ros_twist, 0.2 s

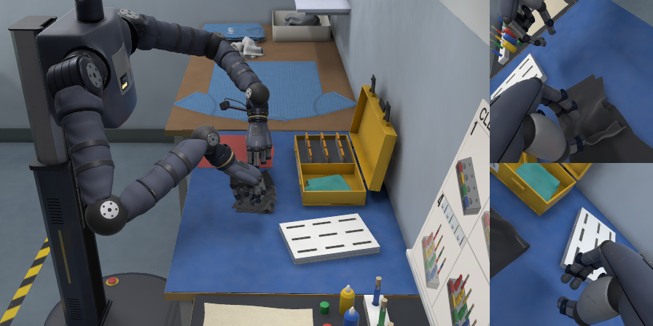R 471 -169 104, 0 0 -100, 98 20 0, 16, tips 15 31 124, 24 63 126, 6 62 126, -10 40 66, -22 39 60. L 474 52 81, 0 0 -100, -7 100 0, 19, tips 15 -30 125, 24 -64 126, 6 -64 125, -10 -41 66, -22 -39 59. Base. Camera 583 -1496 946, -8 87 -48, 100 8 -1

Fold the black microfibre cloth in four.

right_twist: {linear: {x: -0.023, y: 0.169, z: -0.049}, angular: {x: 0.00, y: 0.00, z: 0.00}}
right_gripper: {position: 0.009}
right_thumb: {thumb_x: 0.000, thumb_y: 0.015, thumb_z: -0.005}
right_index: {index_x: -0.002, index_y: -0.008, index_z: -0.002}
right_middle: {middle_x: 0.000, middle_y: -0.009, middle_z: -0.005}
right_ring: {ring_x: 0.000, ring_y: 0.000, ring_z: 0.000}
right_little: {little_x: 0.000, little_y: 0.000, little_z: 0.000}
left_twist: {linear: {x: -0.038, y: 0.084, z: -0.021}, angular: {x: -0.02, y: -0.01, z: 0.00}}
left_gripper: {position: 0.011}
left_thumb: {thumb_x: 0.003, thumb_y: -0.036, thumb_z: -0.011}
left_index: {index_x: -0.005, index_y: 0.016, index_z: -0.007}
left_middle: {middle_x: 0.000, middle_y: 0.014, middle_z: -0.010}
left_ring: {ring_x: 0.000, ring_y: 0.000, ring_z: 0.000}
left_little: {little_x: 0.002, little_y: 0.000, little_z: -0.005}
cmd_vel: {linear: {x: 0.000, y: 0.000}, angular: {z: 0.00}}
